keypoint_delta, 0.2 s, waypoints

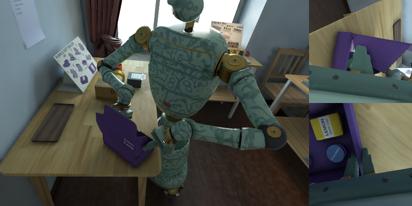R -123 724 691, -16 96 -21, -79 0 62, 9. L 29 638 487, -73 69 3, -60 -65 48, 0. Base. Camera 1516, 7 61 79, 99 -11 0

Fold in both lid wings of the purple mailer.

R501502499492501508506501497 L481500520497496503502502499 B500500500
